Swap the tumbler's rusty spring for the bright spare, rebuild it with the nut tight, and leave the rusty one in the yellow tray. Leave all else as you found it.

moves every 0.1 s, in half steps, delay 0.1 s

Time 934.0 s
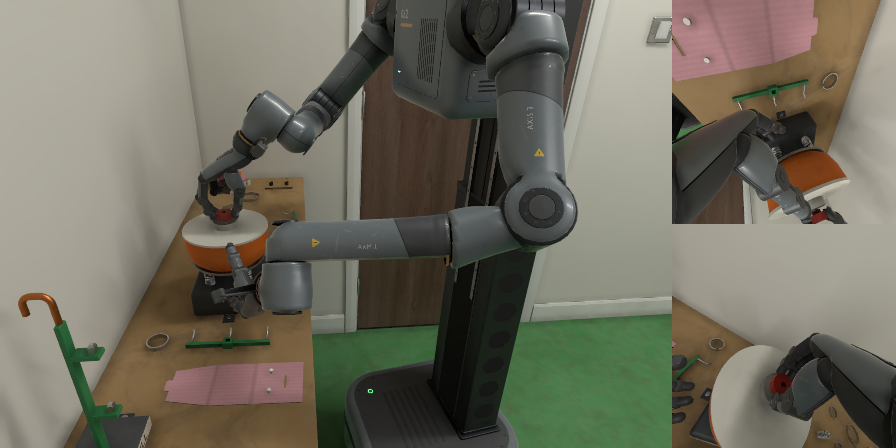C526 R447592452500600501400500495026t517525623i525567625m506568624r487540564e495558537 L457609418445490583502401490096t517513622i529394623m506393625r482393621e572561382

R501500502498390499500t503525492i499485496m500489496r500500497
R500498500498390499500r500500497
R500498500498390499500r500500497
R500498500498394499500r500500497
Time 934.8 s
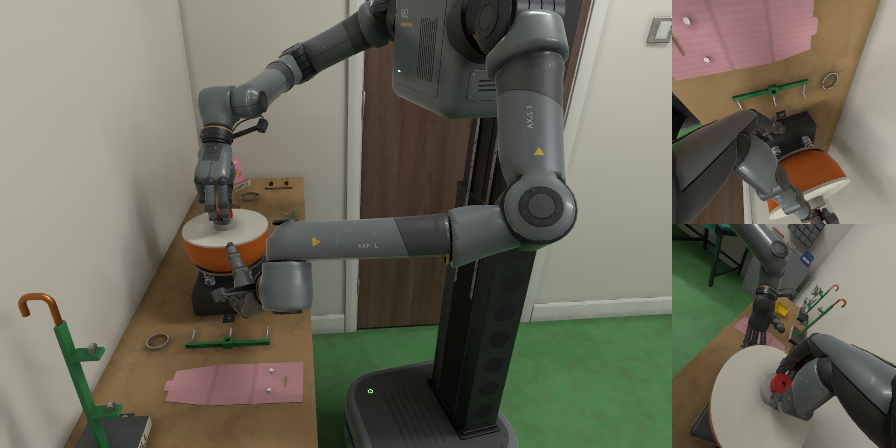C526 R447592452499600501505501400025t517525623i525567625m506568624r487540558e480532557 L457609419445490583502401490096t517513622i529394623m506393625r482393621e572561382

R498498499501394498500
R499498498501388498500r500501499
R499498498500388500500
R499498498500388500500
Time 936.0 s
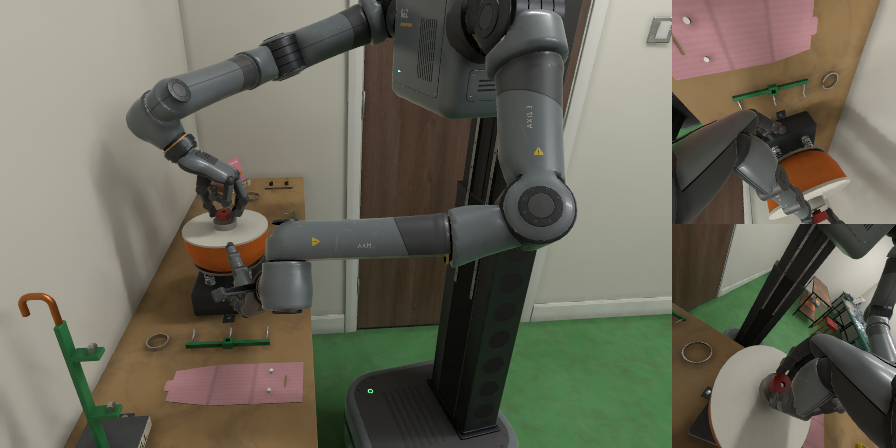C526 R447591452500600500600500499025t517525623i525567625m506567624r487542557e474524516 L456609419445491583502401490096t517513622i529394623m506393625r482393621e572561382

R501498498500506500500t500501500i500499500m500499500r500501500
R501498498500518500500t500499500i500501500m500501500r500499500
R501498498500536500500t500499500i500501500m500502500r500499500e493502535
R500500500500568500500t500499500i500502500m500502500
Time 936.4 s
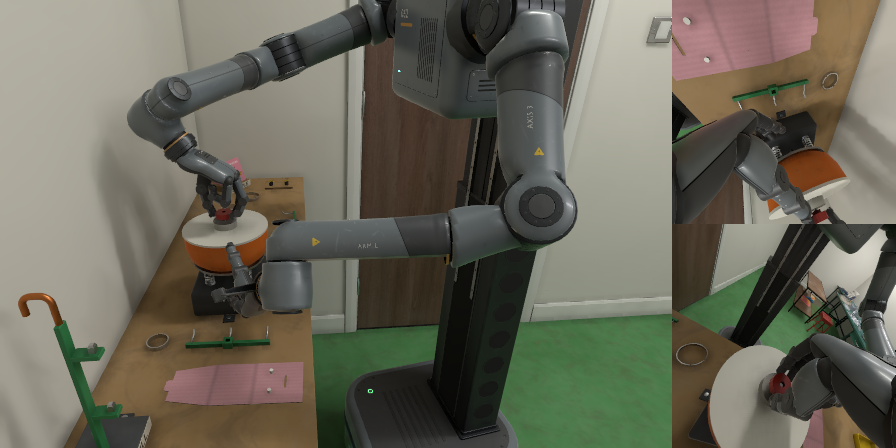C526 R447591451500600500600500490029t517523624i525569625m506568624r487542557e473524517 L457609419445490583502401490096t517513622i529394623m506393625r482393621e572561382

R502500501500596500500t500498500i500502500m500503500
R501500504500610500500t500494500i501507499m500506500r500499503e506520619
R501500504498614499500i501506499m500504500r500499505
R501500502498610499500t500497500i500504500m500503500r500499505
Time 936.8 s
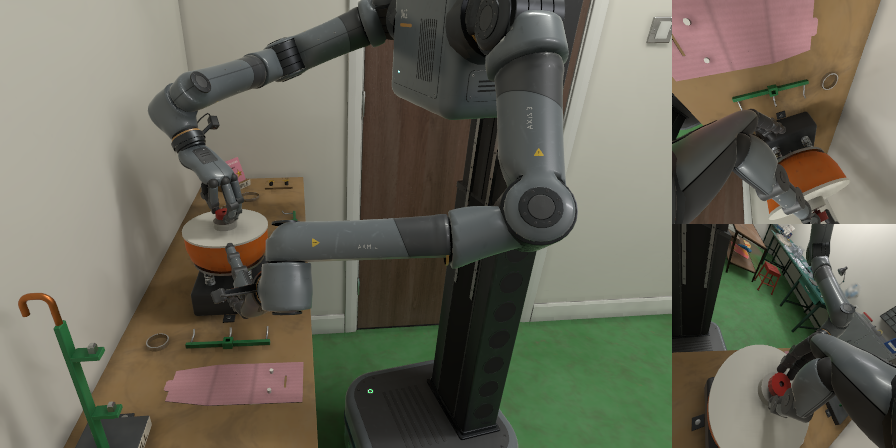C526 R447591452499600501569501428038t517519624i526574625m506573624r487541559e473527536 L456610419445490583502401490096t517513622i529394623m506393625r482393621e572561382

R502500499498604499500r500500506
R502500499498602499500t500501500i500499500r500500505e538532570
R502500499498598499500
R502500501498598499500
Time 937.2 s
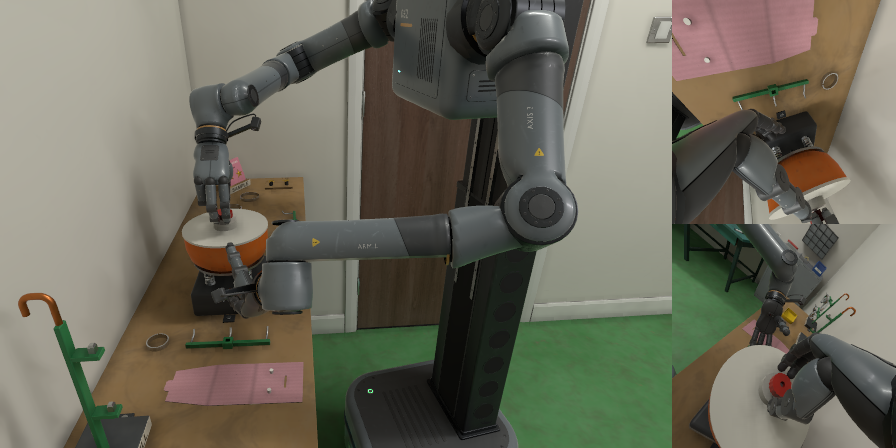C526 R447591452500600501499501400041t517518624i526575625m506575624r487540566e479531555 L457609418445490583502401490096t517513622i529394623m506393625r482393621e572561382

R502502499498602501500
R502502499499606502500
R501500498499612502500
R499498498499616502500
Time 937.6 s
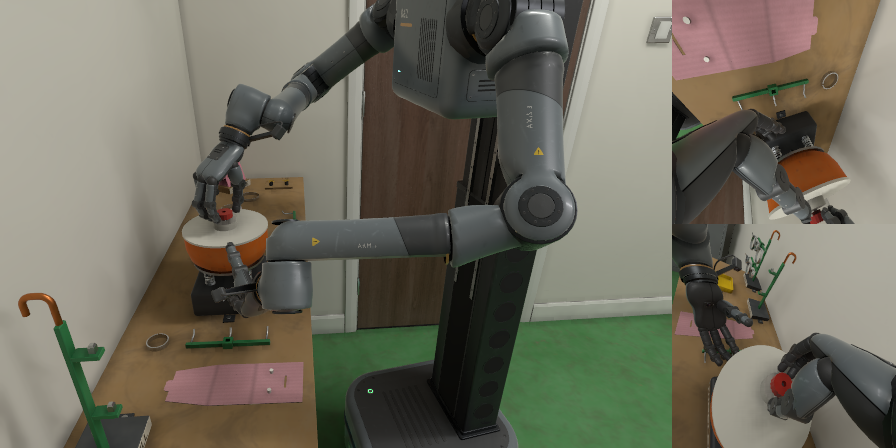C526 R447592452501600500431501428040t517518624i526575625m506575624r487540566e488544557 L457609419445491583502401490096t517513622i529394623m506393625r482393621e572561382

R498500499502616501500
R498500501502616501500
R498500501502614501500e522532390
R500500500502596501500
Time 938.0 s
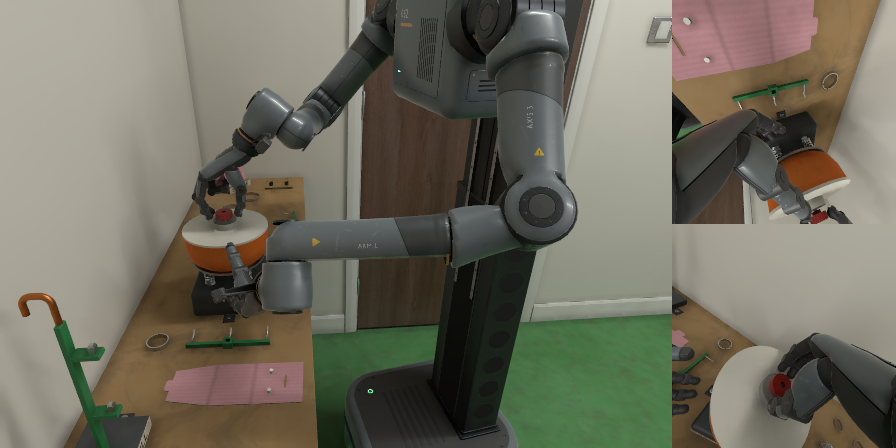C526 R447592452501600499400501505040t517518624i526575625m506575624r487540566e496558541 L457609419445490583502401490096t517513622i529394623m506393625r482393621e572561382

R502500501504552501500
R502500501504518501500
hold
hold
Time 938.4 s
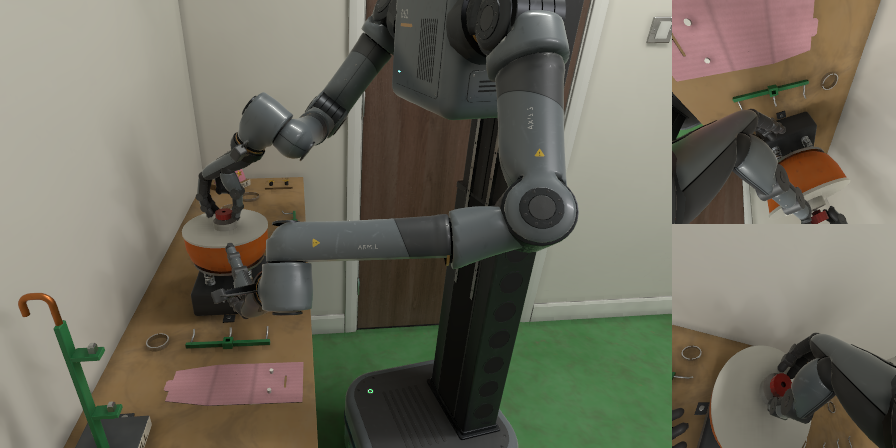C526 R447592452500600500408500538040t517518624i526575625m506575624r487540566e498560527 L457610418445490583502401490096t517513622i529394623m506393625r482393621e572561382

R500500500500498500500t500505500i500495500m500496500
Rm500495500
R500500500500498500500t500505500i500495500m500495500
R499500502500496500500t500504500i500495500m500495500
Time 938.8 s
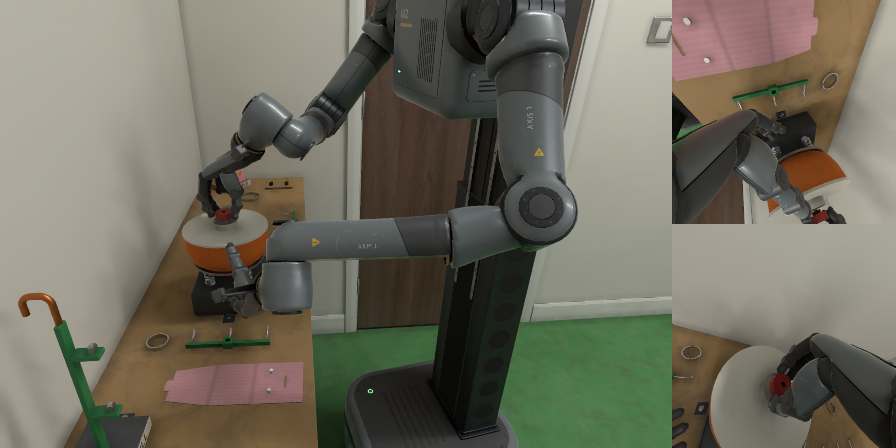C526 R447592452500600500407500537032t517522624i526571625m506571624r487540566e498560527 L457610418445490583502401490096t517513622i529394623m506393625r482393621e572561382

R499500502500494500500t500499500i500495500m500495500
R501500502500490500500t500499500i500499500m500495500
R502500501500478500500t500506499i500497499m500499499
R502500499500460500500t501516497i499492498m500495498r500500498
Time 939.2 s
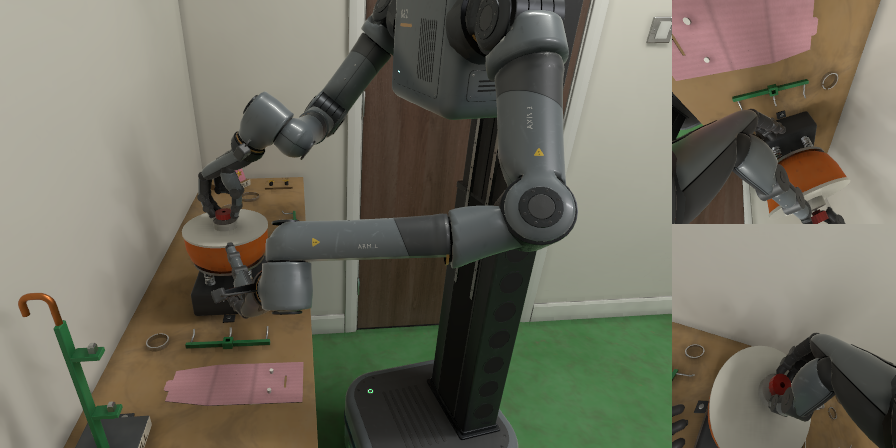C526 R447592452500600500405500531029t517522624i525568625m506567625r487540566e498560529 L456610419445490583502401490096t517513622i529394623m506393625r482393621e572561382

R502500501500430500500t502525493i499488497m500490496r500500497e481482572
R500500500500404500500t502526492i499486496m500488495
R500498500500392500500i499485496m500487495r500500497
R500498500498388499500r500500497e473448588
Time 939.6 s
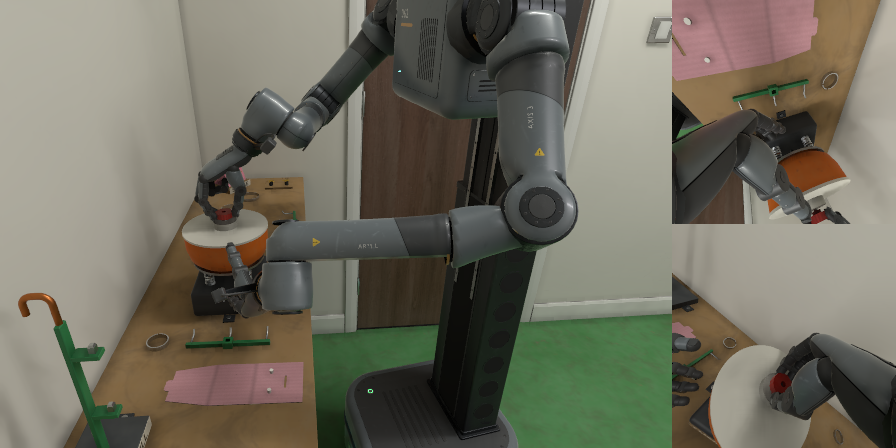C526 R447592452500600501403500475025t517526623i525567625m506567624r487540564e494556542 L457609419445490583502401490096t517513622i529394623m506393625r482393621e572561382

R500498500498388499500
R502498501498388499500t502525492r500500497
R500498500498394499500
R500500500500402500500
